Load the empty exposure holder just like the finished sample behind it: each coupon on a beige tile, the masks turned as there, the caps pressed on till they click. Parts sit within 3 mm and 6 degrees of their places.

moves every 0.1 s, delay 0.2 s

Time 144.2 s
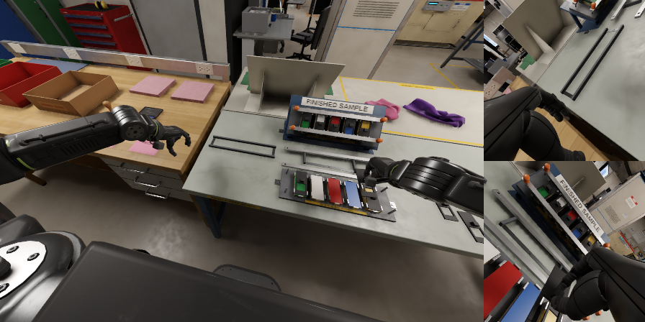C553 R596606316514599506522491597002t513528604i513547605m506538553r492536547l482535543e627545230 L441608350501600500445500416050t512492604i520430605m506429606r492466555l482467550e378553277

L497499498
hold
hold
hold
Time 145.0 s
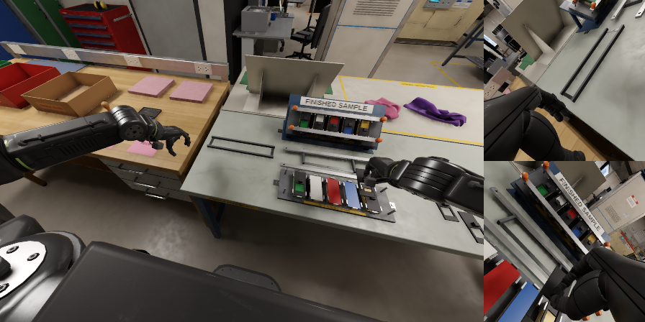C553 R595606316514599506522491597002t514528604i513548605m506538553r492536547l482535543e626545229 L440608349500600500445500416050t512492604i520430605m506429606r492466555l482467550e376553276

R499506498
R499514498
R499525498
R499532498t501513496
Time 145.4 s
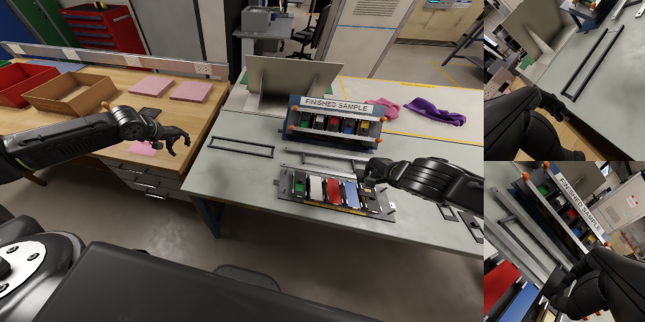C553 R595607316514599506522491597002t514528604i513548605m506538553r492536547l482535543e626545230 L440608349500600500445500416050t512492604i520430605m506429606r492466555l482467550e377553276

R499532497
R499527498
R499517498
hold
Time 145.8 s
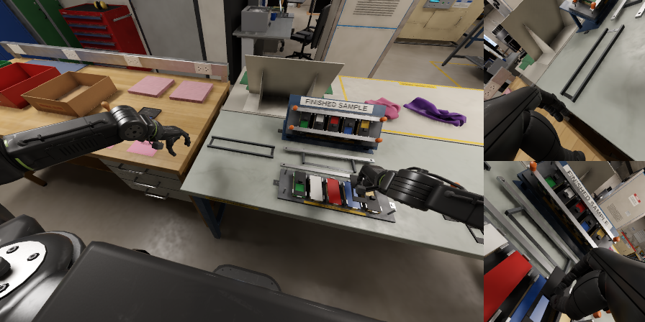C553 R594616315514599506522491597002t514528604i513548605m506538553r492536547l482535543e626547232 L440608349500600500445500416050t512492604i520430605m506429606r492466555l482467550e377553276

hold
hold
hold
R501500498501497501500
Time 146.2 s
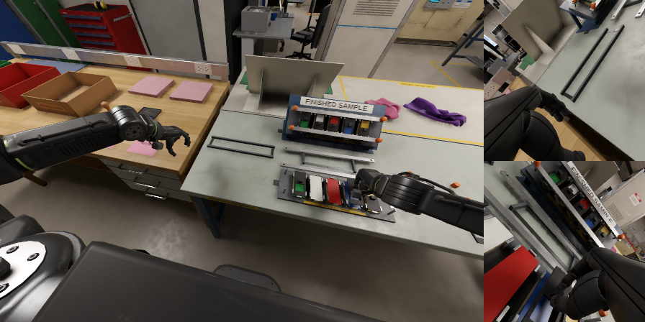C553 R594619315514599506522491597002t514528604i513548605m506538553r492536547l482535543e625549233 L440608349500600500445500416050t512492604i520430605m506429606r492466555l482467550e377553276

R501500498502495501500
R502504498
R501508498t500514495
R501508498501499500500
R500506498
